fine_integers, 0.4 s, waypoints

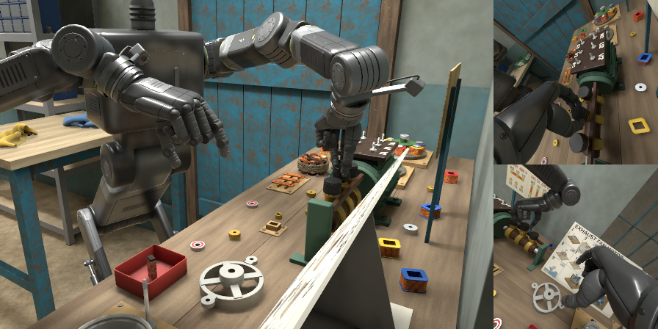R 513 -153 240, 18 28 -94, 82 48 31, 51, tips 15 2 124, 15 91 126, 6 44 74, -10 41 66, -22 39 60. L 559 153 170, 0 2 -100, 79 -61 -1, 25, tips 14 -27 124, 24 -66 126, 7 -67 126, -10 -43 56, -22 -42 51. Camera 1002 -451 414, -74 60 -32, 63 78 1
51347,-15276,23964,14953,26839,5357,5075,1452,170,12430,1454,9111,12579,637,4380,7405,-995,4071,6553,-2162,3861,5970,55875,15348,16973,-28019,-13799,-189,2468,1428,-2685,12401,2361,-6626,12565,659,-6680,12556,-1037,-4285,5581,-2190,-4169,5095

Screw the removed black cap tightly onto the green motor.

51295,-15293,23972,14984,26847,5324,5116,1462,117,12429,1457,9130,12578,638,4381,7416,-999,4068,6494,-2137,3857,5977,55934,15429,16116,-28590,-12351,-59,957,1662,-4580,11881,2180,-5574,12271,665,-5854,12291,-1049,-4309,5535,-2151,-4167,5106
